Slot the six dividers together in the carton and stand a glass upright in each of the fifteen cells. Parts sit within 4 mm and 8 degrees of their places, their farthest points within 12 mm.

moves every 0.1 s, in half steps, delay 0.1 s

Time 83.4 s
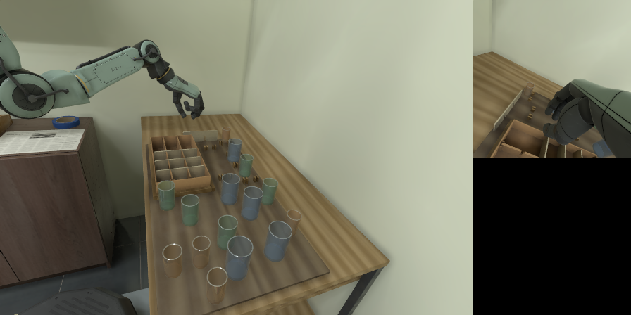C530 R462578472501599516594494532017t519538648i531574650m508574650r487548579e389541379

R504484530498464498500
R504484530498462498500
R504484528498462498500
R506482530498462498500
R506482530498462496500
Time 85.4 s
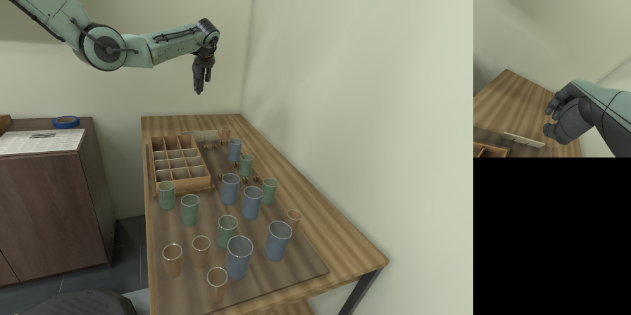C530 R467561504498600507482492598017t519538648i531574650m508574650r487548579e422514409

R501498514500480500500
R501500512502486500500
R500502506502492500500
R500502504500496498500
hold
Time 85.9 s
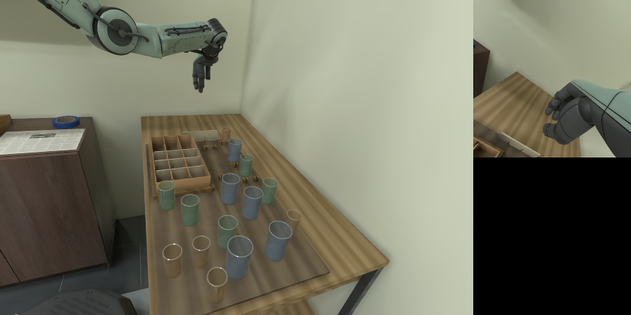C530 R468561507497600508468492594017t519538648i531574650m508574650r487548579e426508413

R500502500500500500500
hold
hold
hold
R500506500e500506500
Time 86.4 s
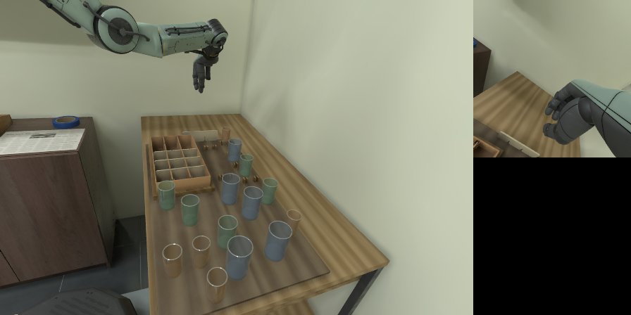C530 R468561507498600508467492594017t519538648i531574650m508574650r487548579e426508413

R500516500e500516500
R500528500e500528500
R500538500e500536500
R500548500e500538500
R500548500e500538500
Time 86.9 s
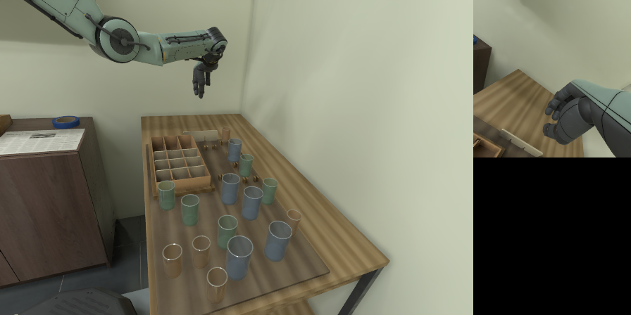C530 R468570507497600507467492594017t519538648i531574650m508574650r487548579e426515413

R498540500e500538500
R498534500e500538500
R500536500e500538500
R500538500e502538500
R500538500e502538500
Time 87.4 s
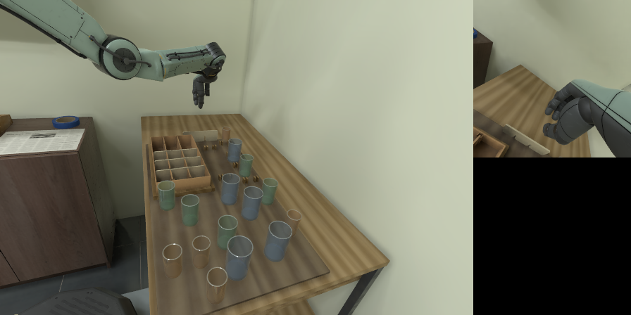C530 R468581507497600507467492594017t519538648i531574650m508574650r487548579e426526413

R500538500e500538500
R500536500e500538500
R500536500e500538500
R500538500e500538500
R500538500e500538500
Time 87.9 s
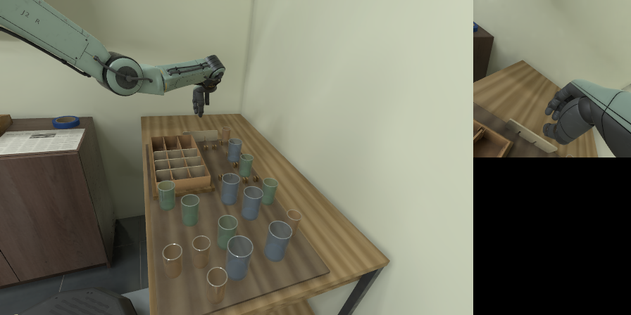C530 R468592507498600508467492594017t519538648i531574650m508574650r487548579e426536413

R500536500e500538500
R500536500e500538500
R500538498e500538500
R500538498e500538500
R500536500e500538500
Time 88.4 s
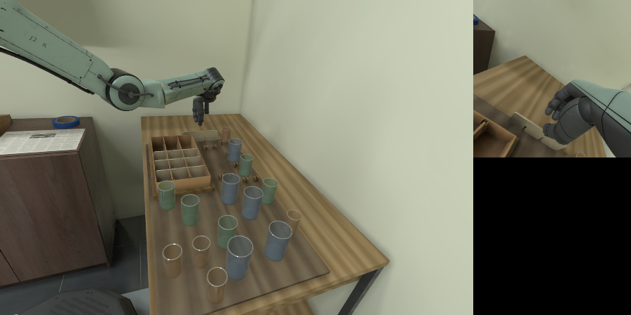C530 R468602507498600507467492594017t519538648i531574650m508574650r487548579e426547413

R498530500e500538502
R498520500e500534500
R500510500e500518502
hold
hold
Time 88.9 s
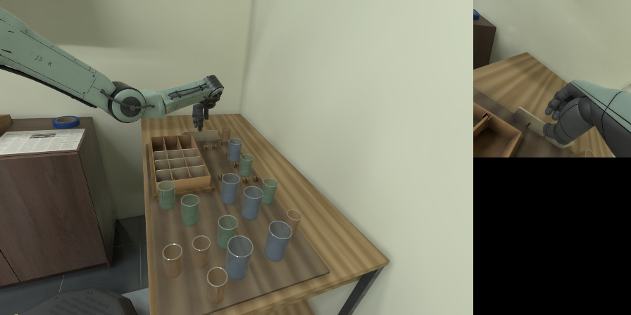C530 R468607507498600507467492594017t519538648i531574650m508574650r487548579e426553413

hold
hold
R500512500
R498522500
R498528500
R500528500
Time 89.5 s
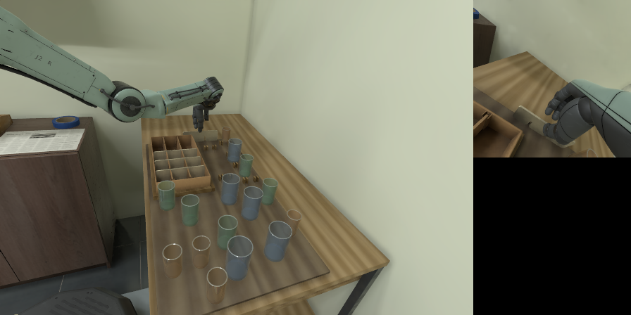C530 R468610507497600507467492594017t519538648i531574650m508574650r487548579e426553413

R500520500
R500512500
hold
R500502500
hold
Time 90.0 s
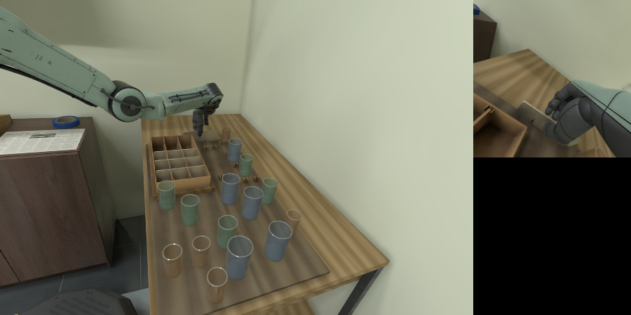C530 R468614507498600507467492594017t519538648i531574650m508574650r487548579e426553413

hold
Rt500502500i500495499m500497500
Rt500504500i500494499m500495500
Ri500494500m500495500
Rt500504500i500496500m500495500
Rt500503500i500495500m500495500
Rt500503500i500495500m500495500
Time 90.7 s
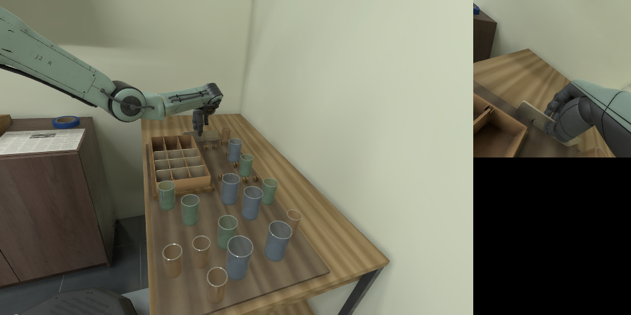C530 R468614507498600508467492594005t520543648i531567650m508567650r487548579e426553413

Rt500503500m500495500
Rt500502499i499499499m500499499
Rt501508497i498497498m499498498r500500498
Rt501514495i498495497m499495496r500500496
Rt501514496i499494498m499494497
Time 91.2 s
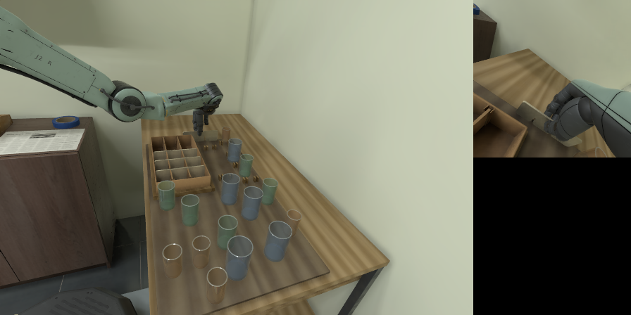C530 R468614507498600507467492594000t520545648i530564650m508564649r487548578e426553413

Rr500500496
Rr500500497
Ri498493497r500500497
Rr500501497
hold
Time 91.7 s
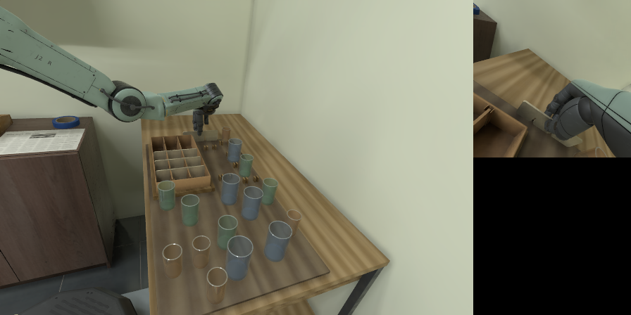C530 R468614507498600507467492594000t519546648i531564650m508564649r487549572e426553413

Rr500501497
hold
Rr500501498
hold
R500494500i499494498r500502498
